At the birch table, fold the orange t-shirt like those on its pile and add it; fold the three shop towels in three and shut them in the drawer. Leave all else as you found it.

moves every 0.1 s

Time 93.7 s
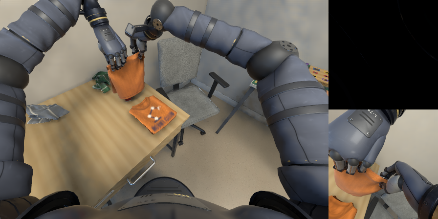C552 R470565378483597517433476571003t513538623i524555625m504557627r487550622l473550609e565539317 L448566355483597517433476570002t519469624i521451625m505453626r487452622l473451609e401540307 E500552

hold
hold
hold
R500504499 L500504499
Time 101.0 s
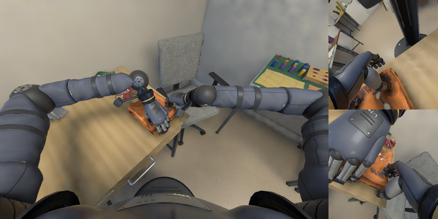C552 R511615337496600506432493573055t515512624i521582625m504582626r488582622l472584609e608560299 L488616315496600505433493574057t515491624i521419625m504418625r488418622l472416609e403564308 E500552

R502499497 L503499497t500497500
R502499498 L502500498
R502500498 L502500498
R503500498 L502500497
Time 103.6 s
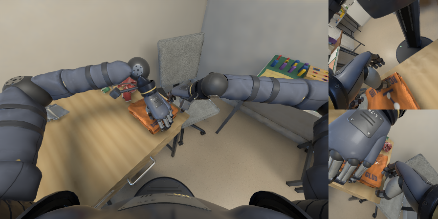C552 R513602335496600506432493573055t515512624i521582625m504582626r488582622l472584609e611554297 L491603312496600505433493574055t515488624i521419625m504418625r488418622l472416609e404557309 E500552

R500496500e500493500 L500496500e500495500
R500488500e500485500 L500488500e500488500
R500480500e500480500 L500480500e499480500
R500475499e500479500 L500475499e500479500
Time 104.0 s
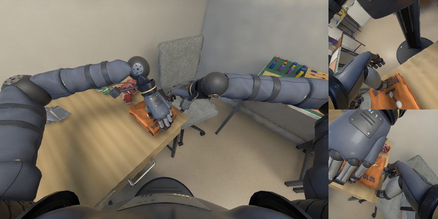C552 R513601335496600506432493573055t515512624i521582625m504582626r488582622l472584609e611553297 L491602312496600505433493574055t515488624i521419625m504418625r488418622l472416609e404558309 E500552

R500476499e500479500 L500476500e500479500
R500479500e500478500 L500479500e500478500
R500479500e500478500 L500479500e500479500
R500479500e500479500 L500479500e500480500
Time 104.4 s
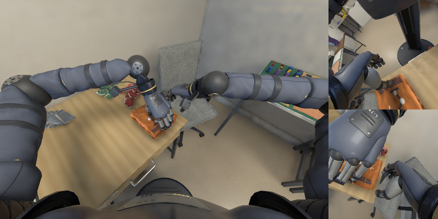C552 R513601335496600506432493573055t515512624i521582625m504582626r488582622l472584609e611553297 L491602312496600505433493574055t515488624i521419625m504418625r488418622l472416609e404558309 E500552

R500484500e500482500 L500484500e499481499
R500492500e500489500 L500492500e498489499
Le500496500
hold
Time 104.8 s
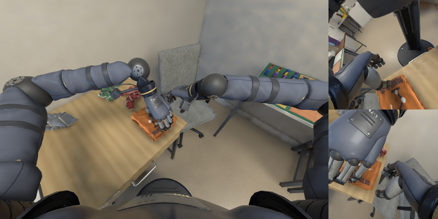C552 R513603335496600506432493573055t515512624i521582625m504582626r488582622l472584609e611553297 L491604312496600505433493574055t515488624i521419625m504418625r488418622l472416609e404558309 E500552

L500499500
hold
hold
B500500504
B501500513
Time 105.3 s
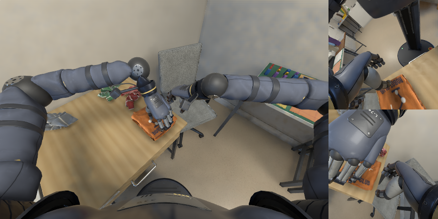C552 R513603335496600506432493573055t515512624i521582625m504582626r488582622l472584609e611553297 L491603312496600505433493574055t515488624i521419625m504418625r488418622l472416609e404557309 E500552

B503500525
L498500500 B505500536
R498500501 B505500546
R498500500 B506500555
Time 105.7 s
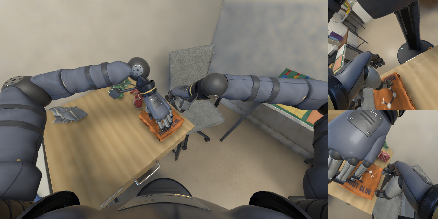C552 R513603335495600506432493573055t515512624i521582625m504582626r487582622l472584609e610553297 L490603312495600505433493574055t515488624i521419625m504418625r488418622l472416609e403557309 E500552

B507500563
L499500500500499500500 B508500569
R499500500 B508501573
L499500500 B508501575
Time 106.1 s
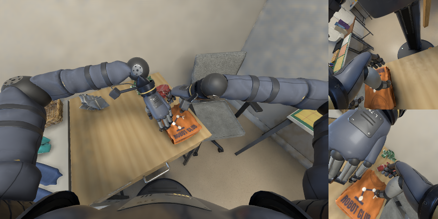C552 R512603335495600506432493573055t515512624i521582625m504582626r488582622l472584609e610553297 L490603312495600505432493573055t515488624i521419625m504418625r488418622l472416609e403557309 E500552

B509501575
B509501575
B508501572
B507501567
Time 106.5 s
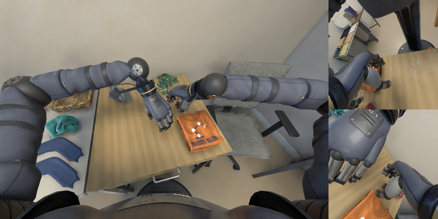C552 R512603334496600506432493573055t515512624i521582625m504582626r488582622l472584609e610553297 L490603312495600505432493573055t515488624i521419625m504418625r488418622l472416609e403557309 E500552

B507500561
B506500553
B505500544
B504500534
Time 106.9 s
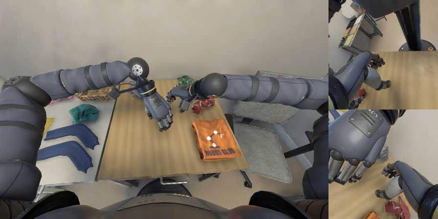C552 R513603335496600506432493573055t515512624i521582625m504582626r488582622l472584609e611553297 L490603312496600505432493573055t515488624i521419625m504418625r488418622l472416609e404557309 E500552

B503500523
B501500512
R502499500 L502500500
hold
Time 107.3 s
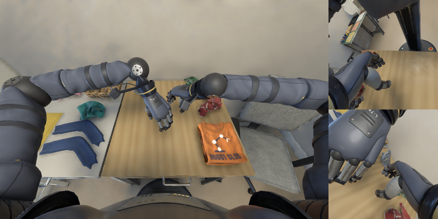C552 R513603335496600506432493573055t515512624i521582625m504582626r488582622l472584609e611553297 L491603312496600505432493573055t515488624i521419625m504418625r488418622l472416609e404557309 E500552

L501499499
L500500500500501500500
hold
hold
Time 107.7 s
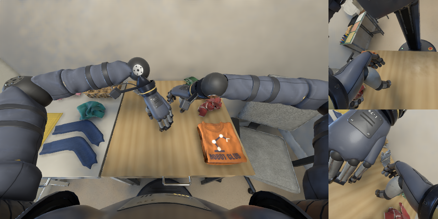C552 R513602335496600506432493573055t515512624i521582625m504582626r488582622l472584609e611553297 L491604312496600505433493574055t515488624i521419625m504418625r488418622l472416609e404557309 E500552

hold
R503500500500502500500t500505500i500495500m500495500r500495500l500496500 L497499501499496500500t500504500i500496500m500496500r500496500l500498500
R505500501500504500500t500512500i500488500m500488500r500488500l500489500 L493499502498492500500
R507500503499507500500t500512500i500488500m500488500r500488500l500489500 L488499503497488500500l500497500
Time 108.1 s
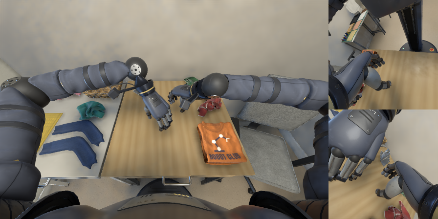C552 R514602335496600506435493575045t515517625i521576625m504577626r487577622l472579610e611553296 L489603313495600504428494569060t515491624i521416625m504415625r488415622l472414609e401558308 E500552

R509500503499509500500t500504500i500498500m500499500r500495500l500494500 L485498504495485501500
R511501503499509499500t501515496i500493498m500496498r500497500l500496500 L484498505495484501500l500498500
R512501504499509499500t500501500i500499500m500498500 L484498506495484501500
R512502504499510500500t501512497i500492499m500494499 L484498505495483501500
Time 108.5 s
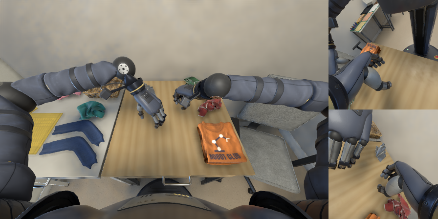C552 R519603337497600505446494584024t516530623i521568624m505570625r488569622l472571610e613553295 L482603315494600495414498551062t515492624i521415625m504415625r488414622l472411609e394558303 E500552

R512502504499510500500t499495502i500501501m499499501 L484498505496483500500
R512502504499510499500t500505499i500497500m500498500 L483499505496484500500e481497484
R512502504499510499500t499494502i500503501m500501501 L483499505495484501500e483495485
R512502504500510500500 L483499505494484501500
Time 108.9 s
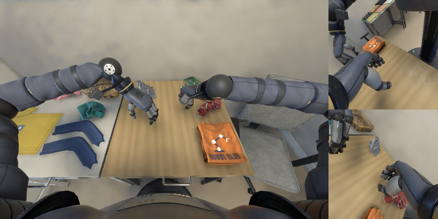C552 R524604338498600503460496591022t516530623i521566625m504568625r488569622l472571610e614554294 L475602317496599486404500527062t515492624i521415625m504415625r488414622l472412609e385557296 E500552

R512503505500510500500m500501500 L483500505494484500500
R513503505499510499500t500498500 L483500505494484499500
R513504505499511499500 L483500505493484499500
R513505504499512500500 L483500505492485499500
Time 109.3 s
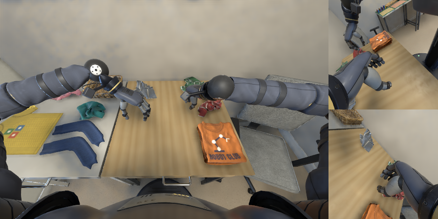C552 R530606341499600503475497597028t515526625i521569626m504568625r488569622l472571610e615555293 L468602319501597476400502502062t515492624i521415625m504415625r488414622l472412609e378558288 E500552

R513506504499512500500 L483501505492485499500
R513506505499511500500 L483501505492484499500
R513507506499511500500e501501499 L482500505492484498500
R513507505500512499500 L482500504493485498500
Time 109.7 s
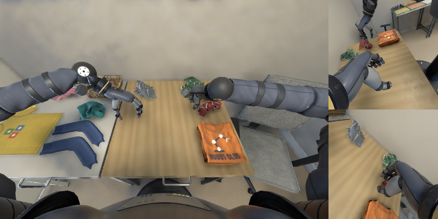C552 R536609343499600501493499600028t515526624i521569626m504568625r488569622l472571610e615557292 L460602321511593465403503478062t515492624i521415625m504415625r488414622l472412609e373558281 E500552

R513507505500512499500 L483500504493485499500
R512509505499512500500 L484500504492485499500
R511509505499512500500 L485501504492485498500
R510508505499511500500 L486501504493485497500
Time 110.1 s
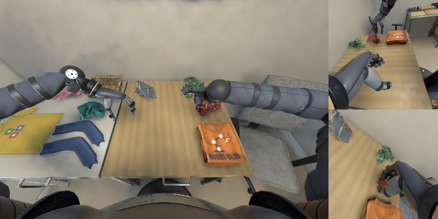C552 R541613345500600501512499599028t515525624i521569626m504568625r488569622l472571610e615559292 L453602322522588458411501455062t515492624i521415625m504415625r488414622l472412609e369558273 E500552

R509508505500511500500 L486501503493485496500
R508509505500511500500e496502504 L487501502494485494500
R507509504500511500500 L487501501494486493500e492498481
R508509505500511499500 L487502501494486493500
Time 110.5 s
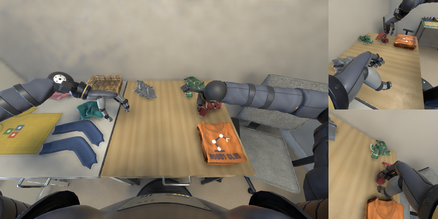C552 R545616347499600500529500596028t515525624i521569626m504568625r488569622l472571610e614559293 L448602323539581457423503436062t515492624i521415625m504415625r488414622l472412609e365557265 E500552

R507510505500511499500 L488502502494486493500
R507511504500511500500 L489503501494486493500
R507511504500511500500 L489503501494485493500
R506511504500511500500 L490504501494485493500
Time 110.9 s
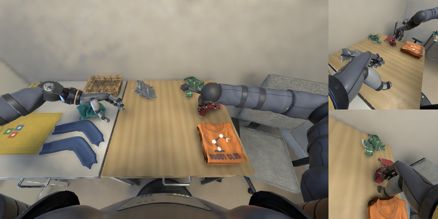C552 R548621349500600500544500590028t515525624i521569626m504568625r488569622l472571610e612562295 L443603324557572461440504420062t515492624i521415625m504415625r488414622l472412609e362557256 E500552

R505511505500511500500 L490504501494486492500
R505512505500511500500 L490504500494486492500
R505513504500511500500 L491504500494486493500
R504510503500508500500 L494503499495488495500
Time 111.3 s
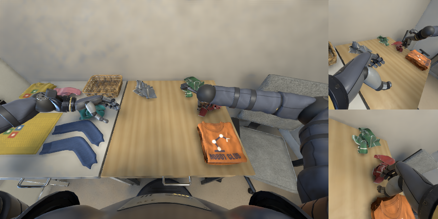C552 R551626351500600500559500581028t515525624i521569626m504568625r488569622l472571610e609566297 L440604325573561469460501409062t515492624i521415625m504415625r488414622l472412609e361556249 E500552

R503507502500506500500 L496502499497492496500
L498501500499496498500
R500501501
hold
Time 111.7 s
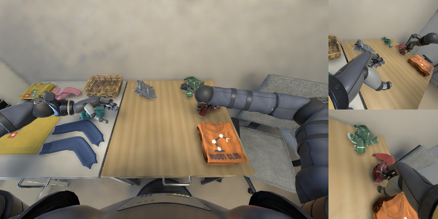C552 R551628352500600500563500577028t515525624i521569626m504568625r488569622l472571610e608567298 L439605325577557473467500406062t515492624i521415625m504415625r488414622l472412609e360555247 E500552

hold
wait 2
L500499499
L501499499
hold
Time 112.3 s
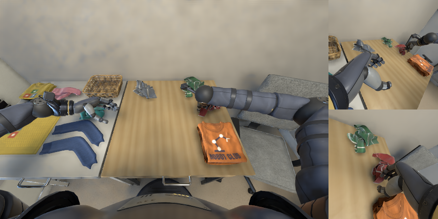C552 R551628352500600500563500577028t515525624i521569626m504568625r488569622l472571610e608567298 L439604325577558473467500406062t515492624i521415625m504415625r488414622l472412609e360555246 E500552

hold
hold
R500503500501503499500e497498503
R501507501501506499500
R502511503501508499500
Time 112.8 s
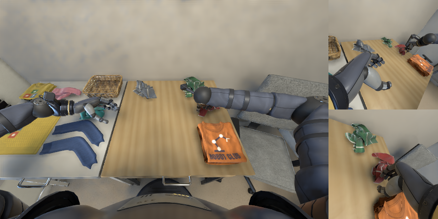C552 R552630352501600501567499575028t515525624i521569626m504568625r488569622l472571610e606567299 L439604325577558473467500406062t515492624i521415625m504415625r488414622l472412609e360555247 E500552

R503515503501510499500
R503516503501511499500
R504516502501511498500
R504516502501509499500
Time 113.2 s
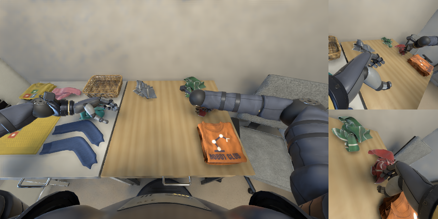C552 R553636354503600502578497563028t515525624i521569626m504568625r488569622l472571610e602572301 L439605325577558473467500406062t515492624i521415625m504415625r488414622l472412609e360555246 E500552

R504516502501507499500
R504515503501507499500
R504515503501507499500
R503512502500505500500
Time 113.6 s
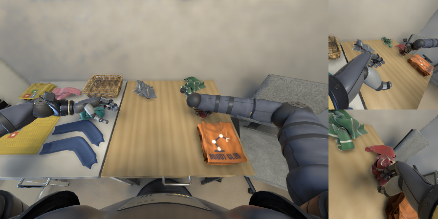C552 R555643355504600503584495554028t515525624i521569626m504568625r488569622l472571610e599576301 L439605325577558473467500406062t515492624i521415625m504415625r488414622l472412609e360555246 E500552

R502509501500504500500
hold
R501501500
hold
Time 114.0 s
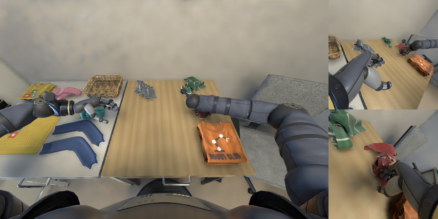C552 R556646355505600503586495550028t515525624i521569626m504568625r488569622l472571610e598578301 L439605325577558473467500406062t515492624i521415625m504415625r488414622l472412609e360555246 E500552

hold
hold
R500502499
R500504499
R500504500
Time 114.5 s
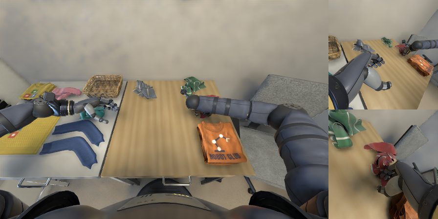C552 R556647355505600503586495551028t515525624i521569626m504568625r488569622l472571610e598578301 L439605325577558473467500406062t515492624i521415625m504415625r488414622l472412609e360555247 E500552

R500503500
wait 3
R501501500
hold
hold
R500501500
Ri501499500
hold
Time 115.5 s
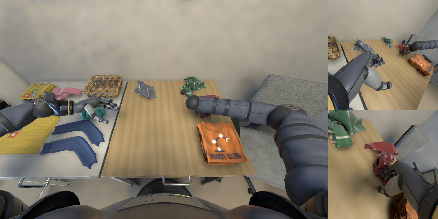C552 R556648355505600503586494551028t515526624i521568626m504568625r488569622l472571610e598579301 L439605325577558473467500406062t515492624i521415625m504415625r488414622l472412609e360555247 E500552

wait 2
Rm499500500r500501500
Ri499501499
R500501499500498500500t500493500i499507499m499507500r500507500l501506500
R500501497500492500500i499509500m500508500r500508500
R501500496500488500500t500495500i500508500m500508500r500508500
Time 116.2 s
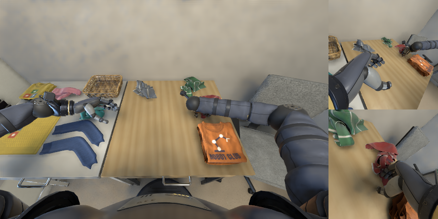C552 R556648354505600503583494555038t515521624i521573625m503573625r488574622l473575610e599578300 L439605325577558473467500406062t515492624i521415625m504415625r488414622l472412609e361555246 E500552

R501500495500487500500i500505500m501505500r500503500
R501500496500486501500i500503500m501502500r500499500
R501500497500486501500i500499500m500498500
R502500497500487500500i500498501r500498500
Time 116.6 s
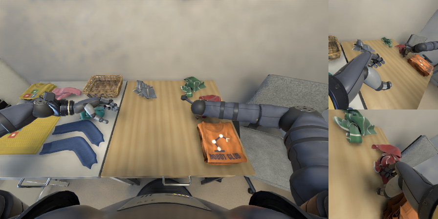C552 R556648353504600504570495571043t515519624i521578625m504577625r488576622l473577610e605576297 L439604325577558473467500406062t515492624i521415625m504415625r488414622l472412609e360555247 E500552

R502500497500487500500i500497501
R502500497500486500500m500499500e512493492
R503500497500486500500
R502500497500489500500
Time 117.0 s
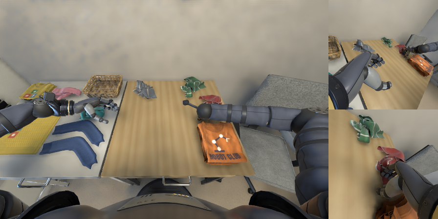C552 R557648351503600505553495585041t515519624i521575626m504575625r488575622l473577610e610574293 L439605325577558473467500406062t515492624i521415625m504415625r488414622l472412609e360555246 E500552

R502500499500494500500
hold
hold
Rt500502500i500496500m500498500r500498500l500499500
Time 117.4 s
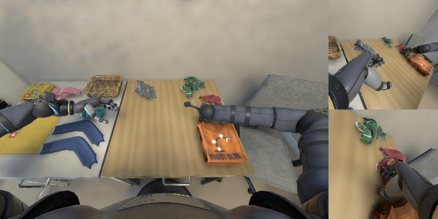C552 R558648351503600505549494587041t515519624i521575626m504575625r488575622l473577610e612573292 L439605325577558473467500406062t515492624i521415625m504415625r488414622l472412609e360555246 E500552

R500500501t500505500i500494500m500495500r500495500l500497500
R501500502i500494499r500495500
R501500502t500505500i500493499m500496500r500495500l500497500
R502500502t500504500i500494500m500496500r500495500l500496500
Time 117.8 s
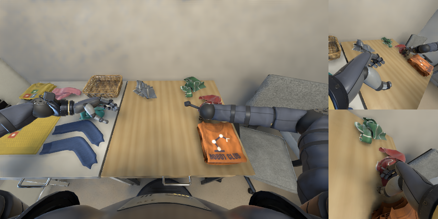C552 R558648352503600505549495587028t515525624i521567625m504569625r488569622l473573610e612573292 L439605325577558473467500406062t515492624i521415625m504415625r488414622l472412609e360555246 E500552

R502500503t500504500m500496500r500495500l500496500
R502500503t500504500i500496500m500496500r500495500l500496500
R501500502t500505500i500494500m500496500r500495500l500495500
R501500502t500505500m500496500r500495500l500495500
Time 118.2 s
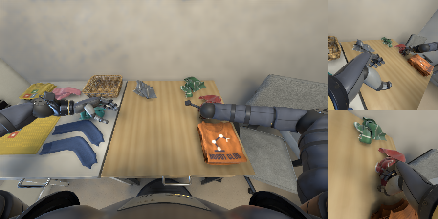C552 R559648353503600505549495587017t515530625i521560626m504564625r488563622l473567610e612573292 L439605325577558473467500406062t515492624i521415625m504415625r488414622l472412609e360555246 E500552

R502501503t500505500i500495500m500496500r500495500l500494500
R502501503t500505500i500494500m500496500r500495500l500494500
R501500503t500505500i500494500m500496501r500495500l500494500
R501500503t500505500i500494500m500496501r500495500l500494500
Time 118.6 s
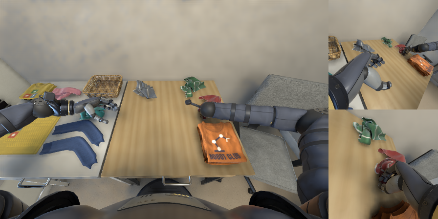C552 R559648355503600505549494587005t515536625i521554626m504558625r488556622l472560610e612573292 L439605325577558473467500406062t515492624i521415625m504415625r488414622l472412609e360555247 E500552

R502500502t500505500i500494499m500495500r500495500l500494500
R502501502t500505500i500494499m500494500r500495500l500494500
Rt500505500m500494500r500495500l500494499
R500501501t500507500i500496499m500495500r500495500l500494499
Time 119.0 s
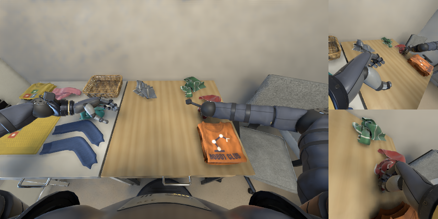C552 R560648355503600505549495587000t515539625i521549625m504551626r488549621l472552609e612573292 L439605325577558473467500406062t515492624i521415625m504415625r488414622l472412609e360555247 E500552

Rt500508499m500494500
R500501500i500498499m500499499
Rt502516494i499491497m501497498
Rt503528487i498484493m501494496
Rt505538478i497477488m501490494
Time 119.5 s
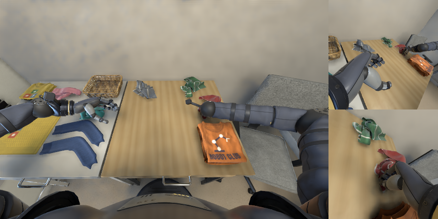C552 R560648355503600505549494587000t514545624i522551626m504549625r488547621l472549609e611573292 L439605325577558473467500406062t515492624i521415625m504415625r488414622l472412609e360555247 E500552

Ri497476488
hold
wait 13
R500496499499498500500t506532481i497478489
R500491498499496501500t505525486i498482492m501494497r499504501l500503501
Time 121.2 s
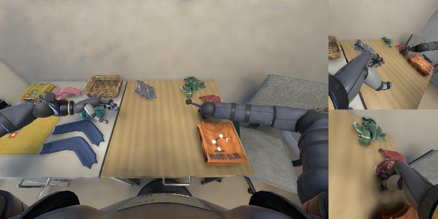C552 R560648355503600504548495588000t513548623i522551626m503549625r488547621l472549609e612573292 L439605325577558473467500406062t515492624i521415625m504415625r488414622l472412609e360555246 E500552

R499490497499495501500t503503497i499498498m500507500r499511501l499512502
R499491497499494501500t502481502i501514500m500516501r499524502l499519501
R499493497499494501500t502479501i501516500m500518500r500516500l500519500
R499494497498495501500t501480501i500513500r501508499l501511499
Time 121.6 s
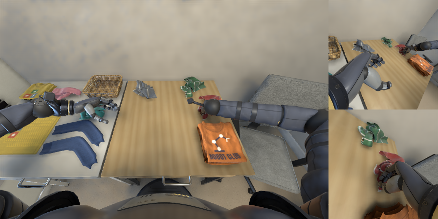C552 R559644354501600503540497592013t515534624i522562626m503563625r486566623l471567610e615570290 L439605325577558473467500406062t515492624i521415625m504415625r488414622l472412609e360555247 E500552

R500495497498495500500i499508500m501507500r501504499l501506499
R500495496499495500500
R499495496499495501500
R499495496499495501500
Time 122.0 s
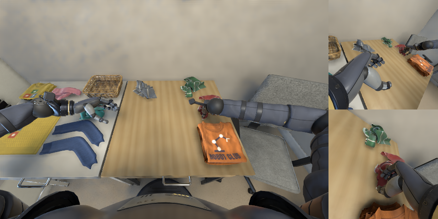C552 R559641352500600501533499595030t515524624i521569626m504569625r487570622l472573609e617568288 L439605325577558473467500406062t515492624i521415625m504415625r488414622l472412609e360555246 E500552

R500497498499497500500
hold
hold
R500503500501499500500
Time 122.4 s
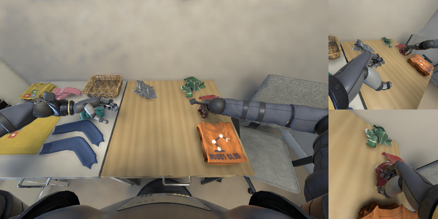C552 R559641352500600500530500595031t515524624i521569626m504569625r487570622l472573609e617568287 L439605325577558473467500406062t515492624i521415625m504415625r488414622l472412609e360555246 E500552

R502506499502498500500
R503508499502498500500
R503507500502499499500
R503507500503499499500
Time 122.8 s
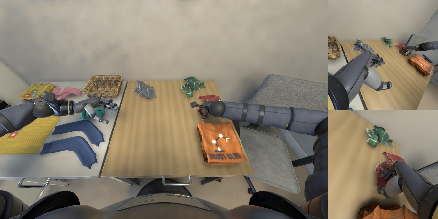C552 R560644352501600503528497596031t515524624i521570626m504569625r487570622l472573609e618569286 L439604325577558473467500406062t515492624i521415625m504415625r488414622l472412609e360555247 E500552

R502507500
R502504500501499500500
hold
hold
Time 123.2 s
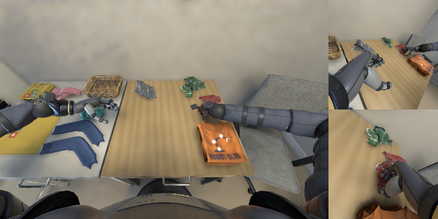C552 R560645352501600505526495596031t515524624i521570626m504569625r487570622l472573609e618570285 L439605325577558473467500406062t515492624i521415625m504415625r488414622l472412609e360555246 E500552

hold
R500502500
R500505500
R500506499
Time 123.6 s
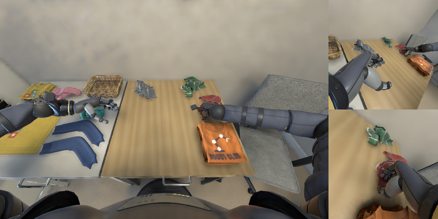C552 R560647352501600505526495596031t515524624i521569626m504569625r487570622l472573609e618571286 L439605325577558473467500406062t515492624i521415625m504415625r488414622l472412609e360555246 E500552

R500505499
R500503500
R500502500
R500502500i501501500
R500503500m499501501
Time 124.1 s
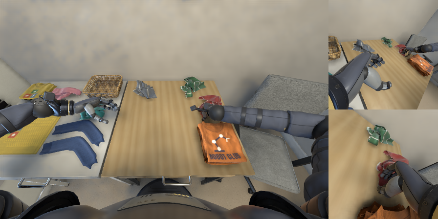C552 R560648352501600505526495596030t515524624i521569626m504569625r487570622l472573609e618571286 L439605325577558473467500406062t515492624i521415625m504415625r488414622l472412609e360555247 E500552

hold
R500503500i500502500
hold
R501503500
Ri500502500m500502500
Ri500503500
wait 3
R501503501t500504501i500498501m500496501r500494500l500495500
